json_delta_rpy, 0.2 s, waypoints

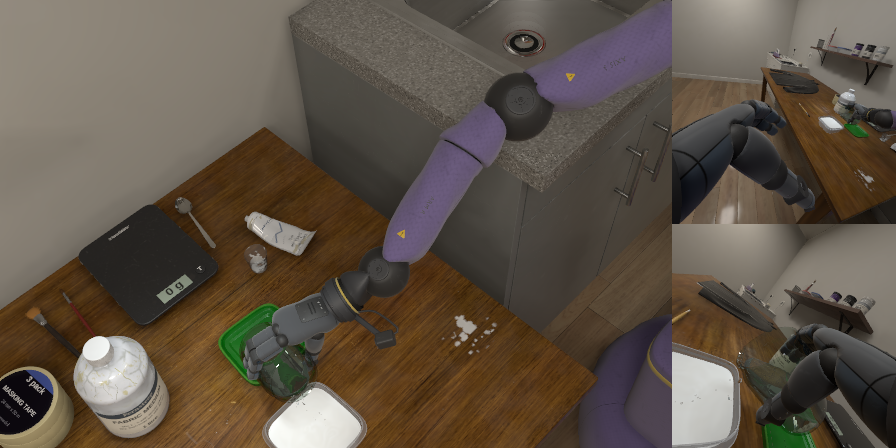R 766 -454 106, 49 -14 -86, 78 -36 51, 74, tips 17 -4 106, 26 85 107, 7 85 107. L 475 62 263, 2 -78 -63, -100 -2 0, 83, tips 17 11 104, 26 -92 107, 7 -92 107. Camera 993 39 1078, -37 -50 -78, -73 68 -9

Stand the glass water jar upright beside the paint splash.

{"right": {"position": {"x": 0.1, "y": 0.8, "z": 3.9}, "rotation": {"roll": 9.6, "pitch": -1.4, "yaw": -0.1}, "grip": 0.72, "thumb": {"thumb_x": -1.2, "thumb_y": 30.0, "thumb_z": 1.3}, "index": {"index_x": 0.0, "index_y": -30.9, "index_z": -4.2}, "middle": {"middle_x": 0.0, "middle_y": -17.1, "middle_z": -0.4}}, "left": {"position": {"x": -0.3, "y": 0.1, "z": 0.2}, "rotation": {"roll": 0.0, "pitch": -0.1, "yaw": 0.0}}}
